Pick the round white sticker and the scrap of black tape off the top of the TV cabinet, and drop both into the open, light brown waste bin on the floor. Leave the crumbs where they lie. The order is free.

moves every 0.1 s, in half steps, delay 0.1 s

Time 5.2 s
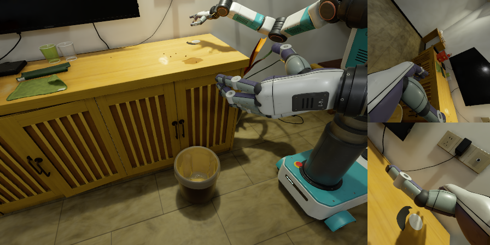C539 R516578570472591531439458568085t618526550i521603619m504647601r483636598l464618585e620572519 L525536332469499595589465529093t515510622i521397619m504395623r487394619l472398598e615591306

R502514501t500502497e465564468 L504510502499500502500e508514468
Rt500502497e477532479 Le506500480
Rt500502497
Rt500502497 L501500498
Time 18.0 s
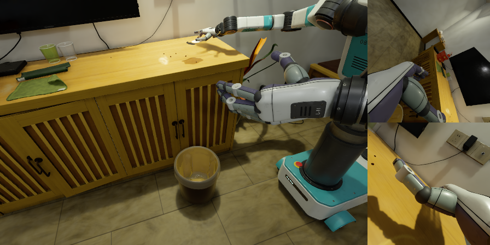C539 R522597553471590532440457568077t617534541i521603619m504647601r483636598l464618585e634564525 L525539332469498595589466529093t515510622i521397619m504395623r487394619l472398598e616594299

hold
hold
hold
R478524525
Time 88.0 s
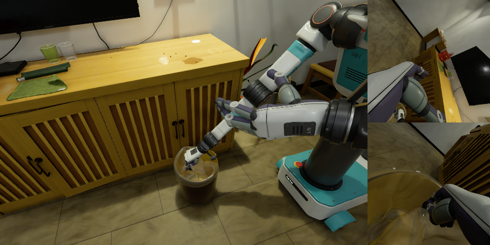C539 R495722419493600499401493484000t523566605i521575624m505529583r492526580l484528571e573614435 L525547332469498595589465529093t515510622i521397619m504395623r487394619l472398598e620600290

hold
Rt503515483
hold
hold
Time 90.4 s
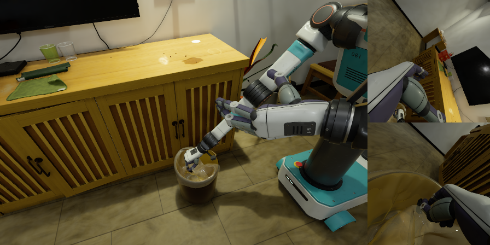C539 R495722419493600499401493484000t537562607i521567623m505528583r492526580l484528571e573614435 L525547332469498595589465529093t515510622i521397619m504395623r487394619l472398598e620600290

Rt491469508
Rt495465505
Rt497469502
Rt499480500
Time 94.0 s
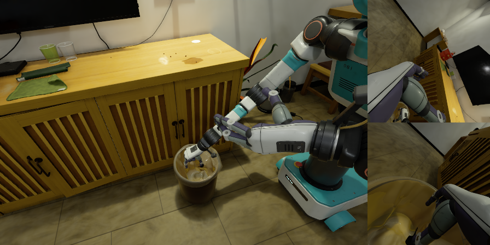C539 R495716418493600500402493484046t515490622i521573623m505528583r492526580l483528571e584631459 L525558332469499595589465529093t515510622i521397619m504395623r487394619l472398598e620609287

R500500500e502532526 L502528501e499530488
Re501526521 L504520502e499524488
R500500500498500499500e502520514 L502516501e501516489
R500502500e501512507 L503508499e503508490
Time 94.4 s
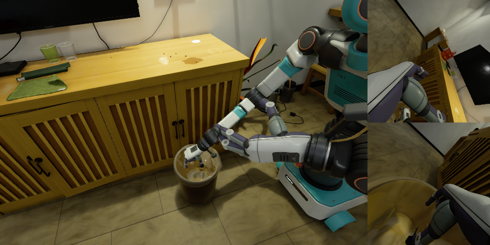C539 R495716418493600499402493484046t515490622i521573623m505528583r492526580l483528571e585638465 L525564332469498595589465529093t515510622i521397619m504395623r487394619l472398598e620615284

R500500500 L504500500e503500495
Le504498497
hold
hold
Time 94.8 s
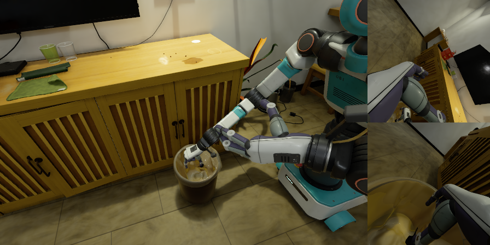C539 R495716418493600499401493484046t515490622i521573623m505528583r492526580l483528571e585639466 L526565332469499595589465529093t515510622i521397619m504395623r487394619l472398598e620616283

hold
hold
hold
hold
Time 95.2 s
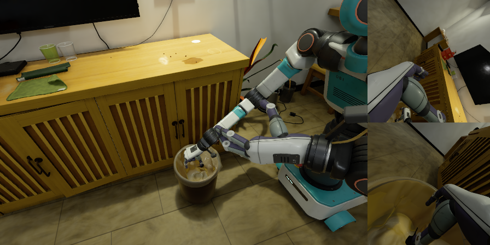C539 R495716418493600499401493484046t515490622i521573623m505528583r492526580l483528571e585639466 L525565332469498595589465529093t515510622i521397619m504395623r487394619l472398598e620616283

hold
hold
hold
hold
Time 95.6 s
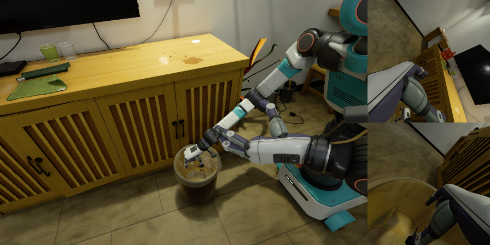C539 R495716418493600499401493484046t515490622i521573623m505528583r492526580l483528571e585639466 L525565332469498595589465529093t515510622i521397619m504395623r487394619l472398598e620616283

hold
Lt512494500i501491497m500490498r499490496l498495497
Lt519489499i502493497m500485495r498490495l497495497
Lt517491499i502494498m500485495r498491496l495496498
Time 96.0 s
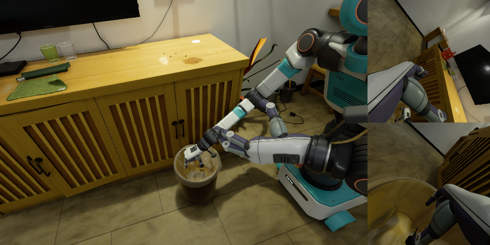C539 R495716418493600499401493484046t515490622i521573623m505528583r492526580l483528571e585639466 L525565332469498595589465529093t522507622i522392617m504389622r487389617l471396597e620616283

Lt514495498i502494497m500485493r498494497l496496497
Lt512498498i501493496m500486492r499494497l497496497
Lt511499498m500486492r499495496l498496497
Lt509500498i501495497m501487491r499495496l499496497
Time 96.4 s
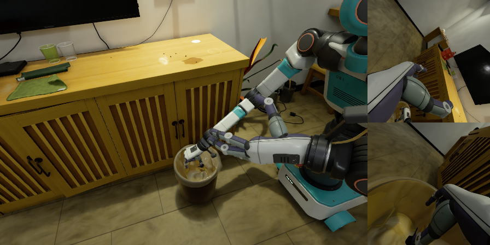C539 R495716418493600499401493484046t515490622i521573623m505528583r492526580l483528571e585639466 L525565332469498595589465529093t541499620i524384613m504370613r485380613l466391593e620616283

Lt508500498i501495497m501490493r499495496l499496496
Li501495496m500492493r500495496l499496496
Lt503500499i500495496m500494495r500495496l499496496
Lt503501499i500493495r500495496l499497496
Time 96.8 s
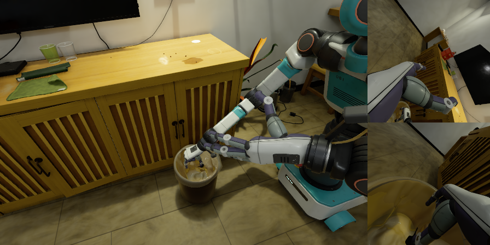C539 R495716418493600499401493484046t515490622i521573623m505528583r492526580l483528571e585639466 L525565332469498595589465529093t551500618i525378609m504357603r484374608l464386589e620616283

Lt503501499i501490492r499495495l499497496
L502502501499500502500i501491492r499494495l498497496
L506518505490504511500t502502498r499495495l498496495
L510536512480508517500t504504500i500496496r500495495
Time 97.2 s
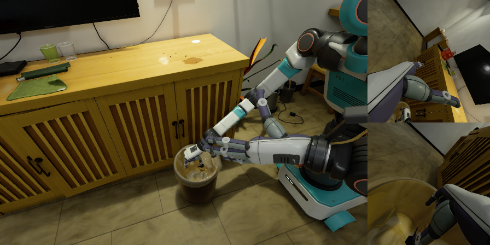C539 R495716418493600499401493484046t515490622i521573623m505528583r492526580l483528571e585639466 L526566333469499595590467529093t554502617i526367601m504354601r483367602l462382584e621616283

L513546514476508519500t505504500i500496495r500496495
L517548515476508521500t504505499r500496495
L517550515475510523500t507505496r500497496
L515550515473510522500t508503496
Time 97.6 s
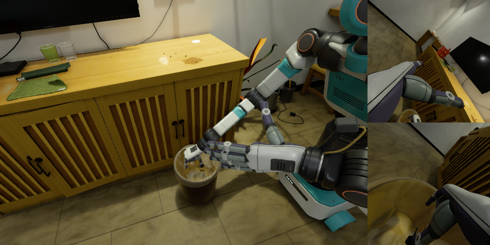C539 R495716418493600499401493484046t515490622i521573623m505528583r492526580l483528571e585639466 L528575335474511596595484528093t559506617i526363596m504354601r483362597l461379581e626621284

L515548515474508520500t509500496r500500499
L517548515476508521500t510498495
L516548517476510521500t511497493
L516548517476510521500t511497493
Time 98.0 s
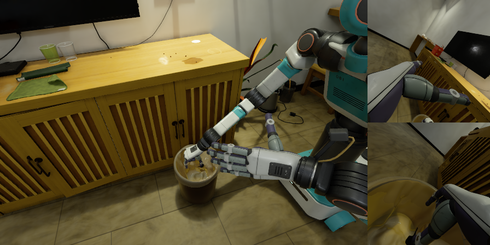C539 R495716418493600499401493484046t515490622i521573623m505528583r492526580l483528571e585639466 L532588339477528593597508521093t572508610i526362596m504354601r483361595l461379581e633625286

L517548515475508523500t508498495
L517550515473508522500t505499496
L517550515474510520500t506499496
L517548515476510521500t506499496
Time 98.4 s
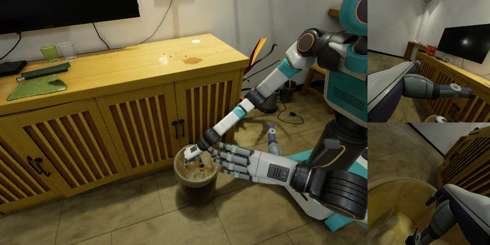C539 R495716418493600499401493484046t515490622i521573623m505528583r492526580l483528571e585639466 L536600343478542588596527511093t583505603i526362596m504354601r483361595l461379581e639628288

L516548517475510523500t505499496
L516548517473508522500t507498494
L517548515474508520500t507497493
L517548515476510521500t506498495
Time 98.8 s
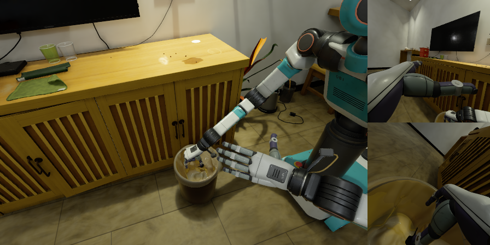C539 R495716418493600499401493484046t515490622i521573623m505528583r492526580l483528571e585639466 L539612346475555580590544497093t591503597i526362596m504354601r483361595l461379581e644630290

L514546516475510523500t505498495
L514544516473508522500t505498495
L516542517474508520500t506498494
L517542520476510521500t505498495
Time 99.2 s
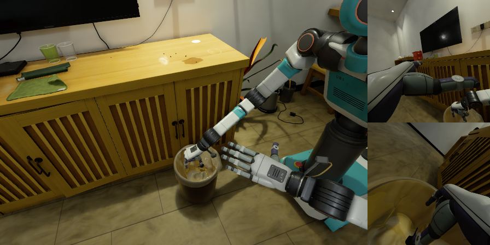C539 R495716418493600499401493484046t515490622i521573623m505528583r492526580l483528571e585639466 L542622349470566569581556481093t598500590i526362596m504354601r483361595l461379581e649632292

L517544520476510521500t505497494
L515544519476508521500t506496492
L516542522473508522500t506495492
L516542522473510522500t508498488
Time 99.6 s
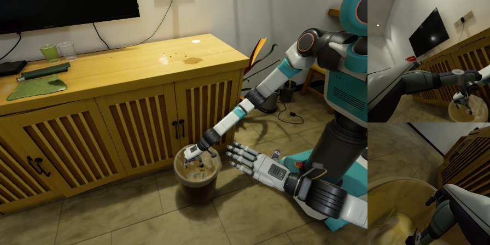C539 R495716418493600499401493484046t515490622i521573623m505528583r492526580l483528571e585639466 L545633353463573558569563464093t606497581i526362596m504354601r483361595l462379581e654634294

L516542522476510521500t509498484
L516546522476508519500t508497482
L519560532479502510500t506491486
L524576541485498499500t502489491e526524541
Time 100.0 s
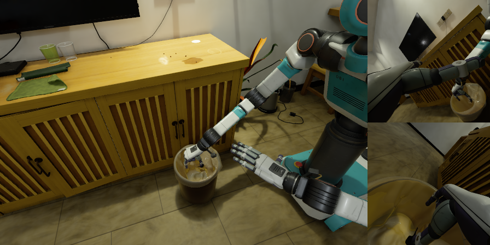C539 R495716418493600499401493484046t515490622i521573623m505528583r492526580l483528571e585639466 L549643358455577546556564448093t617492562i526362596m504354601r483361595l461379581e657635296

L527584548490494493500t500489496
L527586552491492491500t499492498
L525584556490492488500t499494499
L526582559490492488500t500496498
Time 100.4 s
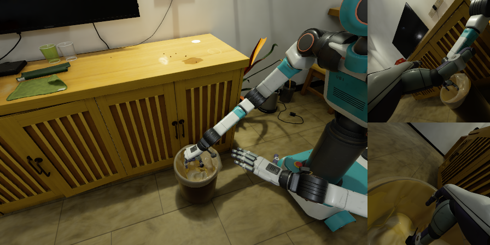C539 R495716418493600499401493484046t515490622i521573623m505528583r492526580l483528571e585639466 L554662369458582538562557446093t617479556i526362596m504354601r483361595l461379581e663640307

L524580562490492488500t500497498
L523578564490490488500t500498497e526524597
L521578565489490487500t500498497e524520605
L517578567489490487500t500498497e514514595
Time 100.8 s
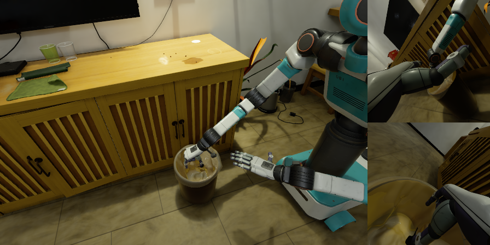C539 R495716418493600499401493484046t515490622i521573623m505528583r492526580l483528571e585639466 L560681382464589529571546447093t617475553i526362596m504354601r483361595l461379581e669646325

L510578568489490486500t500498497e497510575
L501576568488490485500t500497497e484508575
L485572569490492488500t500497497e469508581
L468566567493494492500t500497497e453508577
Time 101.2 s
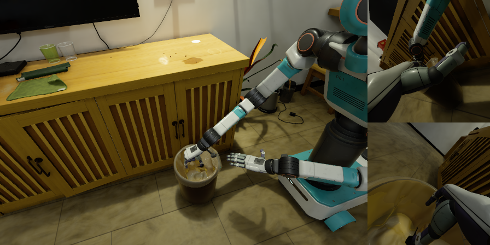C539 R495716418493600499401493484046t515490622i521573623m505528583r492526580l483528571e585639466 L561699397472594519579534449093t617472549i526362596m504354601r483361595l461379581e668649344

L452550554495496493500t500497497e437506560
L444532543497496494500t500498497e429504537
L450520531496498495500t500498497e435502516
L465514520t500498497e451502504
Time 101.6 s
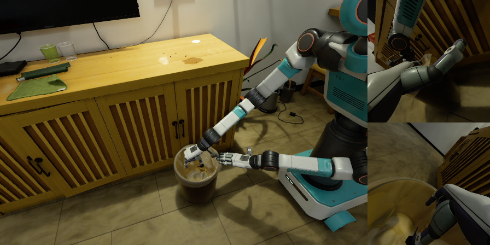C539 R495716418493600499401493484046t515490622i521573623m505528583r492526580l483528571e585639466 L550709409477596514582528451093t617468546i526362596m504354601r483361595l461379581e655650358

L481504510t500499497e475500501
L496500503e494500499
L502498501500500500500e501500498
Lt500499499e501500498
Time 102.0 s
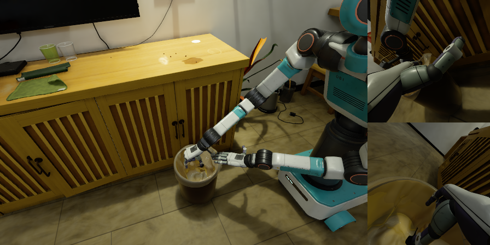C539 R495716418493600499401493484046t515490622i521573623m505528583r492526580l483528571e585639466 L547710411477596513583526450093t617467542i526362596m504354601r483361595l461379581e648650358

hold
L501500498
hold
L501500498
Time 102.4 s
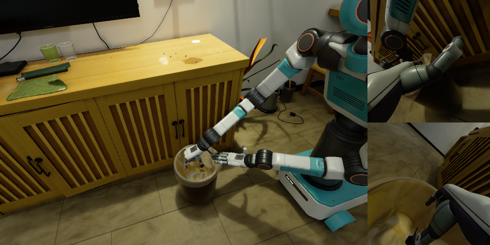C539 R495716418493600499401493484046t515490622i521573623m505528583r492526580l483528571e585639466 L547710411477596513583526450093t617466542i526362596m504354601r483361595l461379581e648650358

L501500498
hold
hold
L496510500
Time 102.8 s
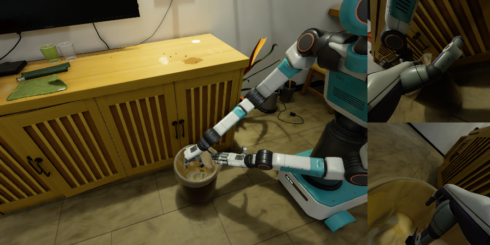C539 R495716418493600499401493484046t515490622i521573623m505528583r492526580l483528571e585639466 L547710410477596513583526450093t617466541i526362596m504354601r483361595l461379581e649650358

L493522501e482502491
L491524500e475502483
L491524500e473500482
L493526501e473500482
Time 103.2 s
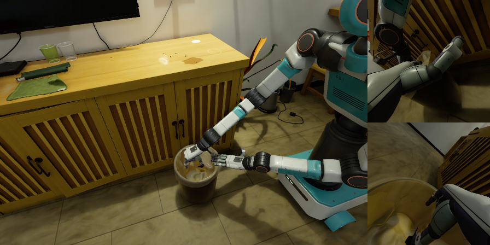C539 R495716418493600499401493484046t515490622i521573623m505528583r492526580l483528571e585639466 L545714410477596513583526450093t617466541i526362596m504354601r483361595l461379581e645651356

L496526500e474500484
L498526499e479498489
L500522500e485498494
L500512500e490500497
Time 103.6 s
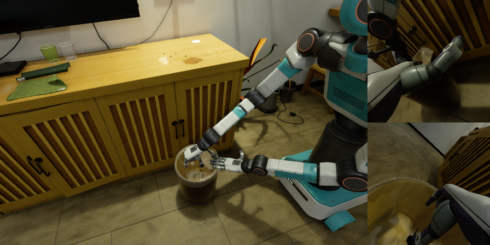C539 R495716418493600499401493484046t515490622i521573623m505528583r492526580l483528571e585639466 L544721410477596513583526450093t617466541i526362596m504354601r483361595l461379581e640650353

Le498500499
hold
hold
L500500500
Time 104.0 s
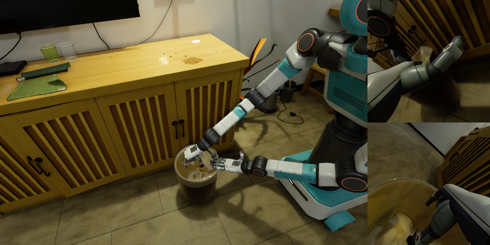C539 R495716418493600499401493484046t515490622i521573623m505528583r492526580l483528571e585639466 L544722410477596513583526450093t617466541i526362596m504354601r483361595l461379581e639650352

hold
hold
hold
hold
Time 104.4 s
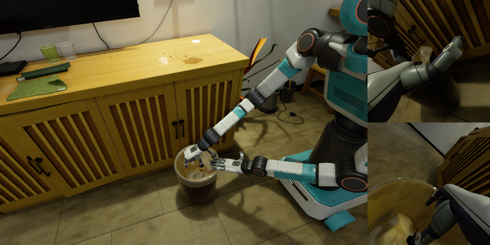C539 R495716418493600499401493484046t515490622i521573623m505528583r492526580l483528571e585639466 L544722410477596513583526450093t617466541i526362596m504354601r483361595l461379581e639650352

L500502500
L500508500e493500496
L500510500e490500493
L500508500e490500493
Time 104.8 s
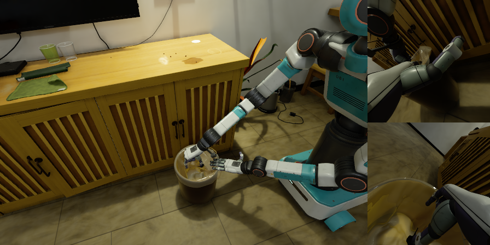C539 R495716418493600499401493484046t515490622i521573623m505528583r492526580l483528571e585639466 L544723410477596513583526450093t617466541i526362596m504354601r483361595l461379581e638650352

L500508500e491498495
L500508500e493498496
L502504501e496500498
Le498500499
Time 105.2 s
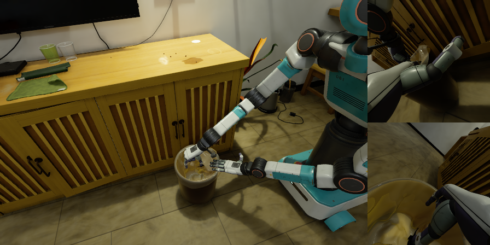C539 R495716418493600499401493484046t515490622i521573623m505528583r492526580l483528571e585639466 L544725410477596513583526450093t617466541i526362595m504354601r483361595l461379581e636650351

hold
hold
hold
hold
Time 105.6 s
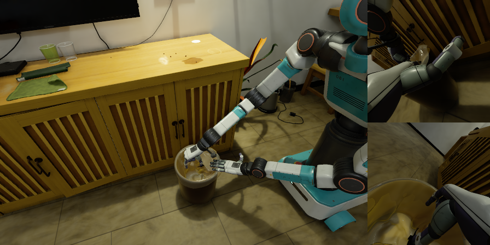C539 R495716418493600499401493484046t515490622i521573623m505528583r492526580l483528571e585639466 L544725410477596513583526450093t617466541i526362595m504354601r483361595l461379581e636650351

hold
L499498502
hold
hold
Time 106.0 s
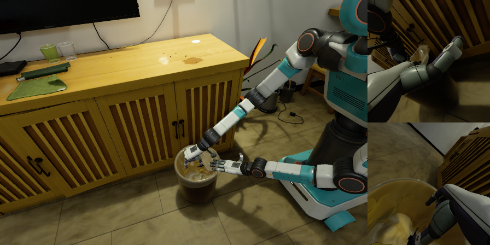C539 R495716418493600499401493484046t515490622i521573623m505528583r492526580l483528571e585639466 L544725411477596513583526450093t617466541i526362595m504354601r483361595l461379581e636650351

hold
hold
hold
hold
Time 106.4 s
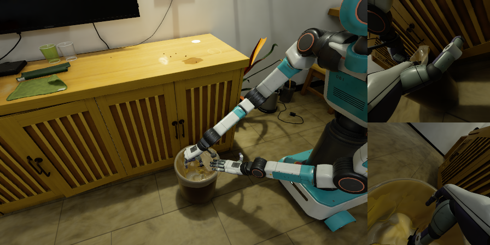C539 R495716418493600499401493484046t515490622i521573623m505528583r492526580l483528571e585639466 L544725411477596513583526450093t617466541i526362595m504354601r483361595l461379581e636650351

L500500500
L500504500
L500504500e493500496
L500506500e492500494
